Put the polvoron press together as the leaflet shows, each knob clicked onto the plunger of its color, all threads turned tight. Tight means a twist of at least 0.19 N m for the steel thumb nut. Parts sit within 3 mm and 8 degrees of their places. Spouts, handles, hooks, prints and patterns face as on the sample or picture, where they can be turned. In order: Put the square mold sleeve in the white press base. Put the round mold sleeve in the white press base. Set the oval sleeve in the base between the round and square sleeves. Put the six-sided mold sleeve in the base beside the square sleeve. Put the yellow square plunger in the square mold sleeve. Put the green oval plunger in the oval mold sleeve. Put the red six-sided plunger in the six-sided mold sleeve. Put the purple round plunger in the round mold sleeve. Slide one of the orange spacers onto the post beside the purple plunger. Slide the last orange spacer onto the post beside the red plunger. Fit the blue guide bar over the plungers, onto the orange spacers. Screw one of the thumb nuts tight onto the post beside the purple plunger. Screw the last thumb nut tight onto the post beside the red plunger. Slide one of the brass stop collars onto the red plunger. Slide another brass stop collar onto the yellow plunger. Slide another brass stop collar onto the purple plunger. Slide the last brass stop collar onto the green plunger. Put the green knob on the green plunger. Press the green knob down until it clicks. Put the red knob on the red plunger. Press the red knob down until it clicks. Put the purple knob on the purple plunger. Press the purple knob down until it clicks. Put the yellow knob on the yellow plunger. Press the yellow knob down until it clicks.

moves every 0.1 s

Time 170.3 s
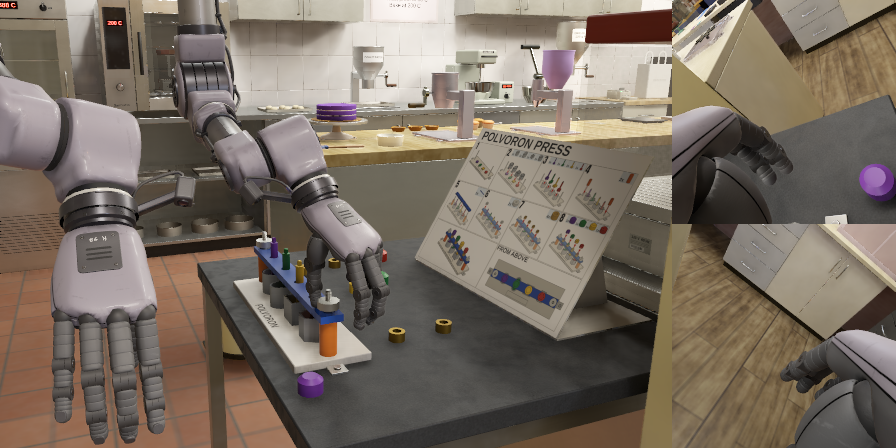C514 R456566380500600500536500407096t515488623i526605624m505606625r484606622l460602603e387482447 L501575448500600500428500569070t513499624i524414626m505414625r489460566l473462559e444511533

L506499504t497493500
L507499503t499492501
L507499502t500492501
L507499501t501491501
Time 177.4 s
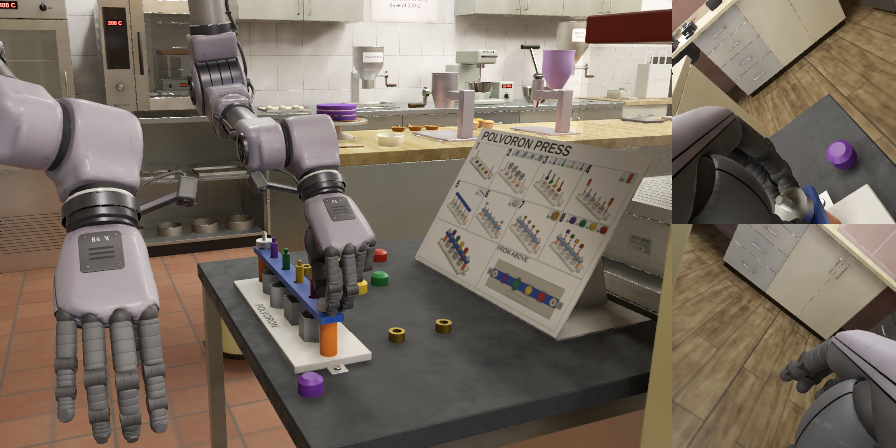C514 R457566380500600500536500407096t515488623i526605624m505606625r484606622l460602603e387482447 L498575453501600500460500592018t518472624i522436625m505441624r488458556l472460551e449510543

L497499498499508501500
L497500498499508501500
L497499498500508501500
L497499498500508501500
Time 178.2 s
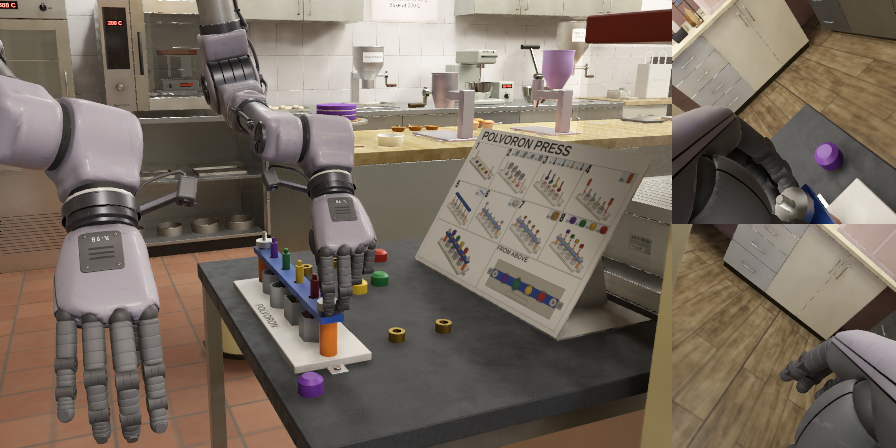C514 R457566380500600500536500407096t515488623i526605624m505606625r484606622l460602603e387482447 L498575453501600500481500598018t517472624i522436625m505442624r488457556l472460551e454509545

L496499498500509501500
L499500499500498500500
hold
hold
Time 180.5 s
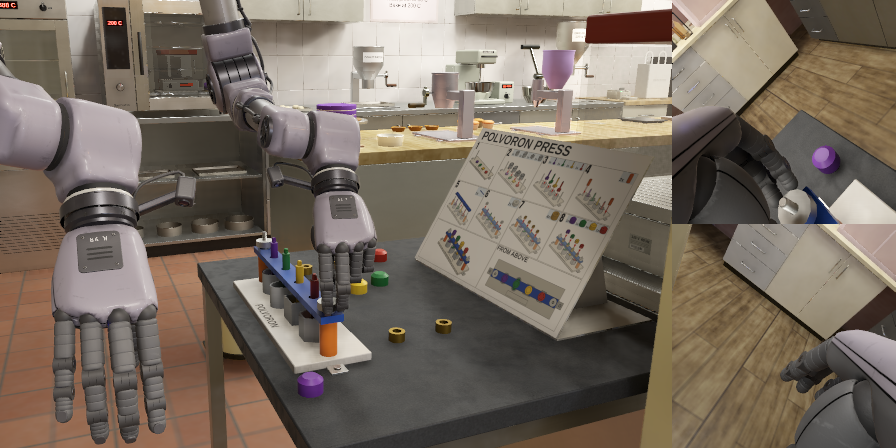C514 R457566380500600500536500407096t515488623i526605624m505606625r484606622l460602603e387482447 L498574453501600499487501599029t513477624i523430625m505435624r488457557l472461552e457509545

L506483504t502509500i501490500m500487501r500503507l500501504
L517485511500503500500t501505500i501494500r500502507l500501505
L529492518500506500500i500498500l500501504
L539497524501508500500i500501500r500500503l500501503
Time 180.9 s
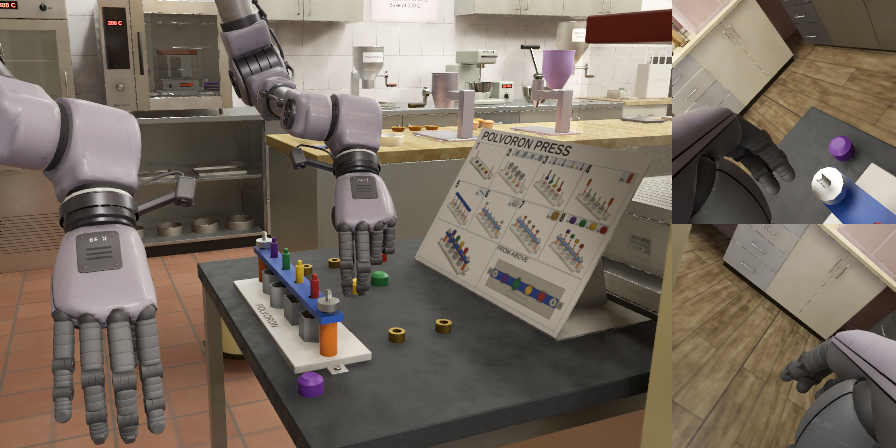C514 R457566380500600500536500407096t515488623i526605624m505606625r484606622l460602603e387482447 L507568458501600499494501600045t515483624i523423625m505424625r489460565l473462558e466505551

L544499526501509501500l500500502
L545501526500509501500
L545503526500508500500
L543508526500508500500
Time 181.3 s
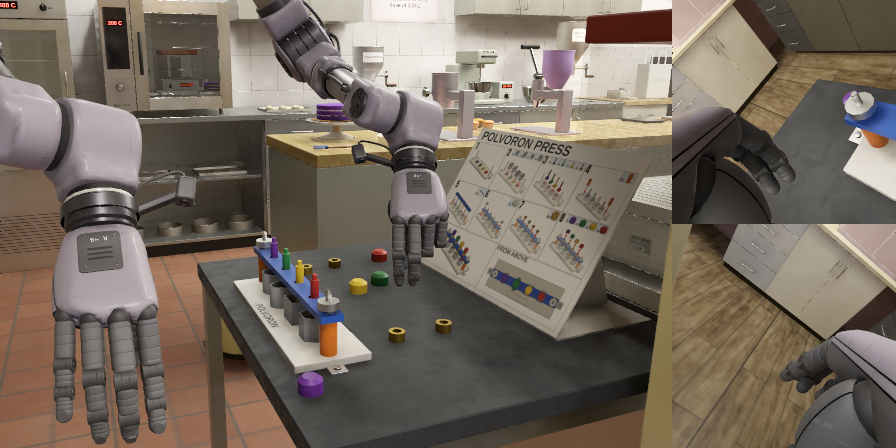C514 R457566380500600500536500407096t515488623i526605624m505606625r484606622l460602603e387482447 L526569469501600500506500600044t515483624i523424625m505424625r489460566l473462559e486494557

L540514524500508501500
L533523519500506501500
L526531515500505500500
L514532508
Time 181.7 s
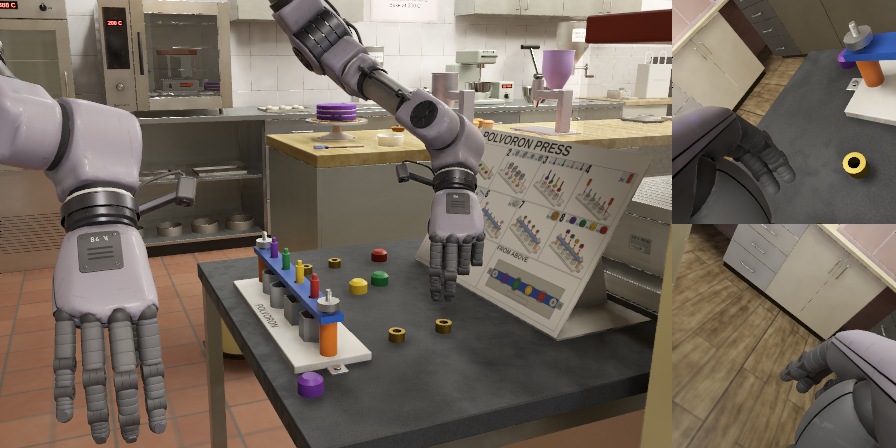C514 R457566380500600500536500407096t515488623i526605624m505606625r484606622l460602603e387482447 L538578476500600500514500599044t515483624i523424625m505424625r489460566l473462559e494491550

L506528504
L501516501
L500506501
hold
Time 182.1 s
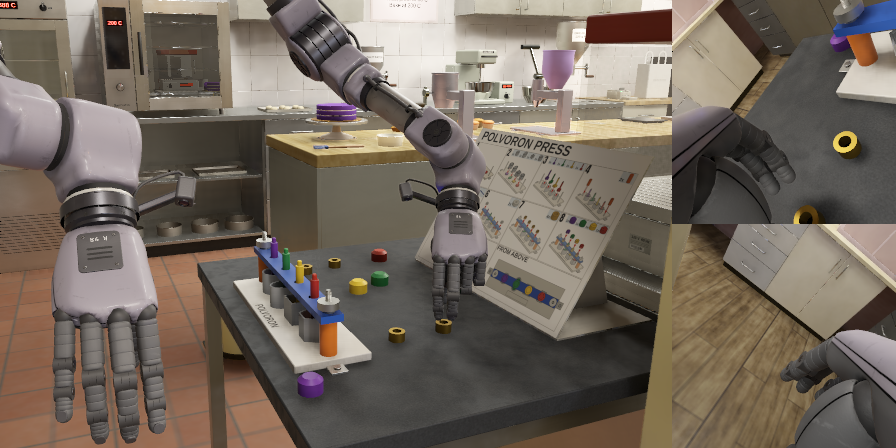C514 R457566380500600500536500407096t515488623i526605624m505606625r484606622l460602603e387482447 L540586477500600500515500599044t515483624i523424625m505424625r489460566l473462559e493493543

hold
L500506500t500499501i500502500m500502500
L500513500t500495501i500505500m500505500
L500514500t500495500i500505500m500505500
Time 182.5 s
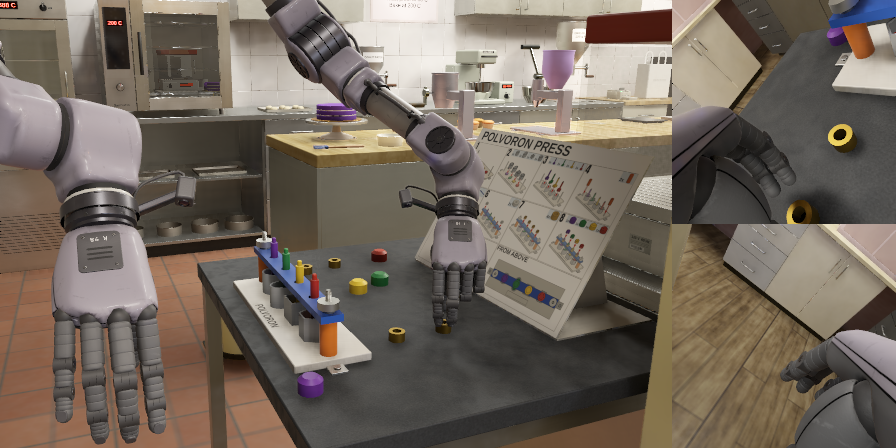C514 R457566380500600500536500407096t515488623i526605624m505606625r484606622l460602603e387482447 L540589478500600500515500599038t515481625i523427625m505427625r489460566l473462559e493494541

L500512500t500494500i499505500m500505500
L501509500t500495500i499505500m500505500
L500506500t500495500i499505500m500505500
L500503500t500495500i499506500m500505500
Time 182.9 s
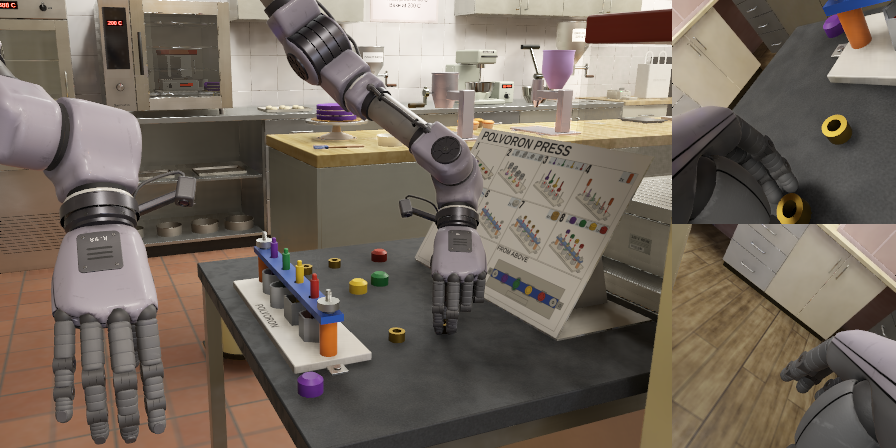C514 R457566380500600500536500407096t515488623i526605624m505606625r484606622l460602603e387482447 L540592478500600500515500599027t515475625i522433626m505433625r489460566l473462559e493495536

Lt500495500i499506500m500505500
Lt500495500i499506500m500505500
Lt500495500i499506500m500506500
L500500500t500500499i500501500m500506500
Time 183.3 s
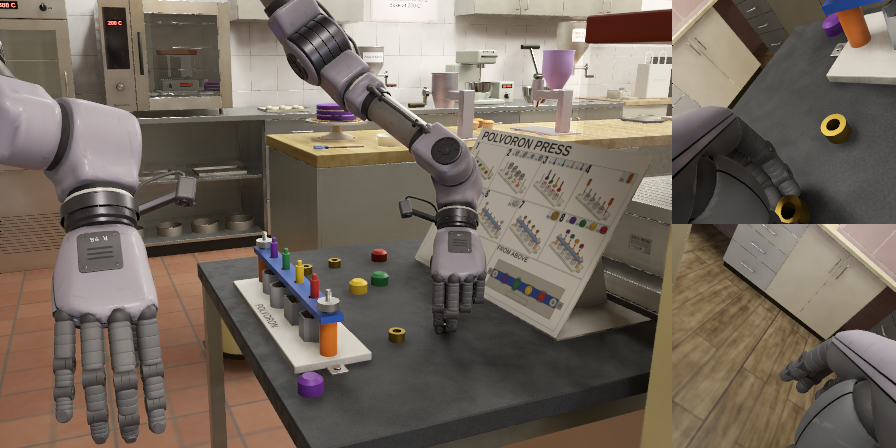C514 R457566380500600500536500407096t515488623i526605624m505606625r484606622l460602603e387482447 L540593478500600500515500599018t515472625i522438626m505438626r489460566l473462559e493495536

Lt501491497i500504498m500503498
Lt502482495i499507497m500505497r500500497l500500498
hold
L500498499t501485496m500506497r500500497l500500497
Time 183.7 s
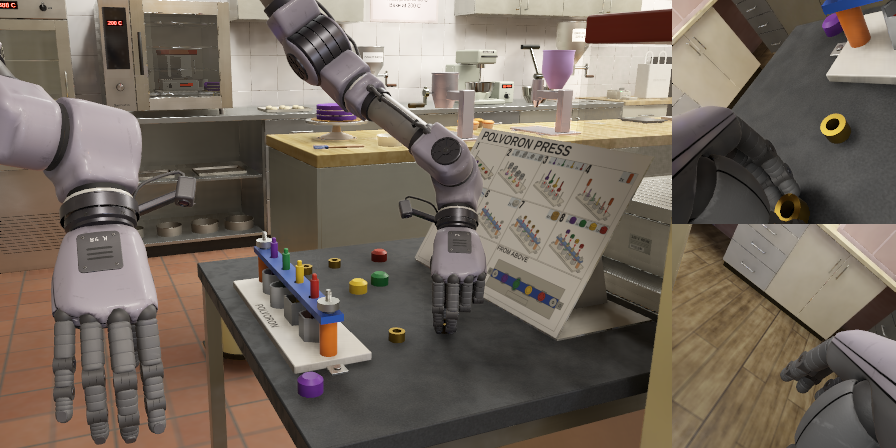C514 R457566380500600500536500407096t515488623i526605624m505606625r484606622l460602603e387482447 L540593478500600500515500599016t515469624i522439625m505439626r489460563l473462557e493495536

L497489499500501500500i499508498m500507497r500500497
L493478499500503500500l500500498
L483468497500506500500r500500497l500500498
L473464493500509500500t502485495r500499497l500500498
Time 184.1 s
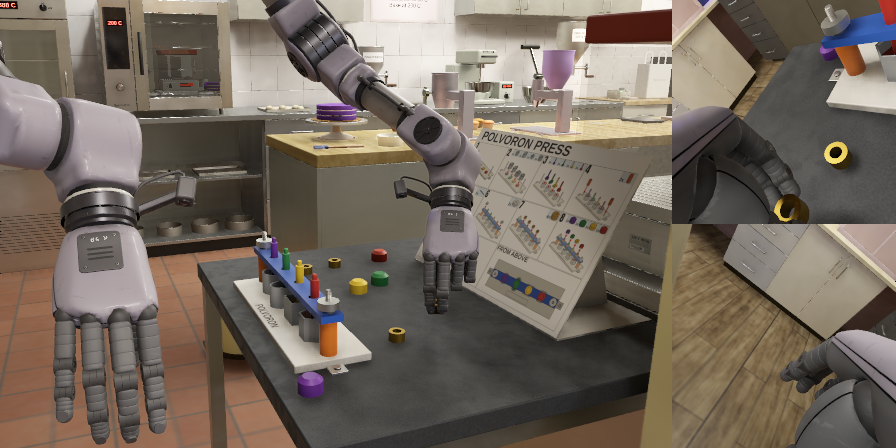C514 R457566380500600500536500407096t515488623i526605624m505606625r484606622l460602603e387482447 L535582476501600500521500598015t515469624i522439626m505439625r489460560l473462555e492494546

L465465491500511501500t502483495i499509497m500508496l500499498
L462469490500511501500t502481494i499510496m500509496r500499497l500499498
L460472490500512500500t502480494i499511496m500510496r500499498l500499498
L458475489500513500500l500499498
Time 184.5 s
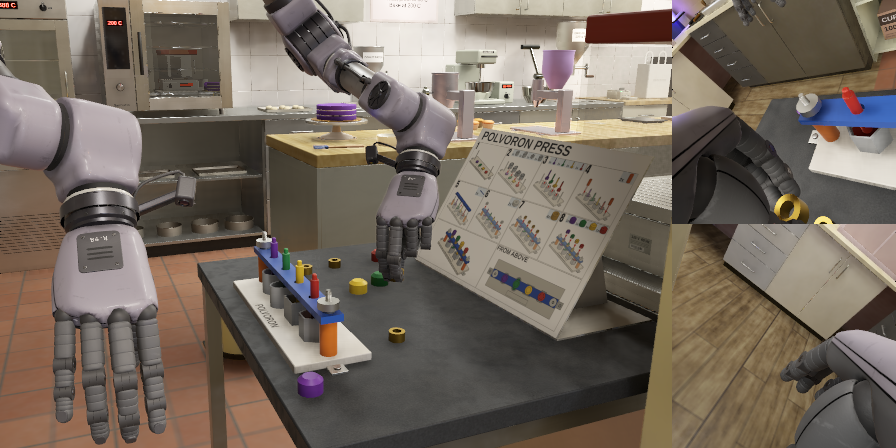C514 R457566380500600500536500407096t515488623i526605624m505606625r484606622l460602603e387482447 L521571473501600500535499594015t514469624i522439625m505439625r488458557l473461552e491491557

L457479489500514501500r500499499
L455480488500514501500
L455485488500514501500
L456490489500514501500
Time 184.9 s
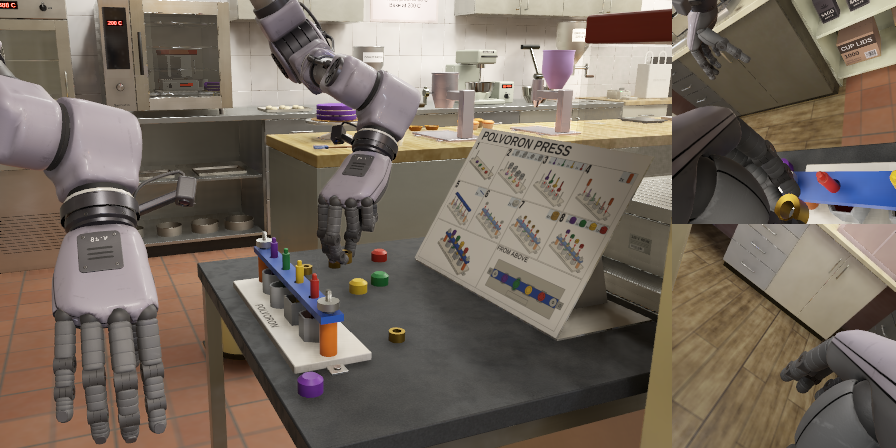C514 R457566380500600500536500407096t515488623i526605624m505606625r484606622l460602603e387482447 L500562468500600500556500583015t514469624i522439625m505439625r488457556l472460551e484495558

L467499491500511501500
L479506494500507500500
L490507497
L496503500500501501500
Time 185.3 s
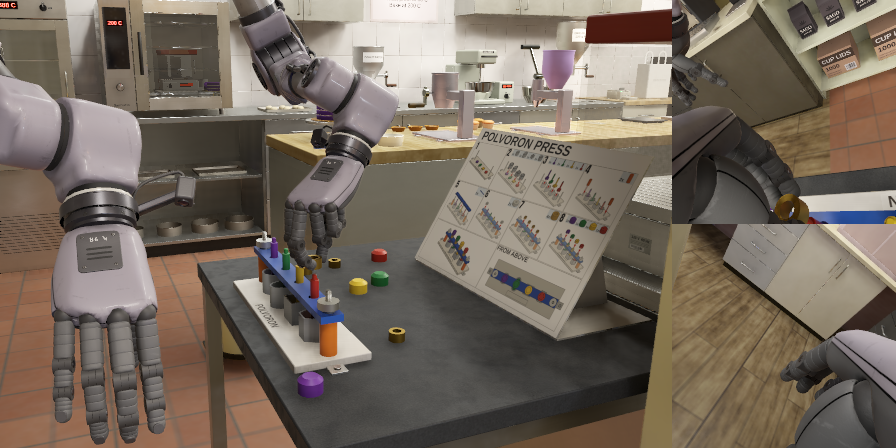C514 R457566380500600500536500407096t515488623i526605624m505606625r484606622l460602603e387482447 L492564466500600500563500578015t514469624i522439625m505439625r488457556l472460551e476500555

hold
L501500500
hold
L501502501
